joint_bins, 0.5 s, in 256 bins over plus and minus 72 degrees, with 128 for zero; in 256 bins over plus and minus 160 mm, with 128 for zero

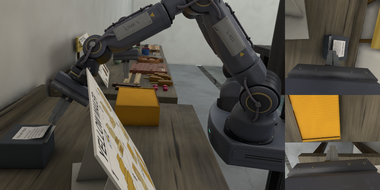R joints -17 44 -6 68 -13 76 -84, 556 -120 127, -7 3 -100, 98 20 -6, 0. L joints -13 40 -36 80 -26 31 114, 630 404 113, 43 38 -82, 82 22 53, 0. Torso joints 418. Base. Camera 284 1014 394, 16 -94 -29, -98 -18 5

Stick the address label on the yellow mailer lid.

128 128 128 128 128 128 128 0 124 120 129 120 129 144 122 1 128 128 128 128
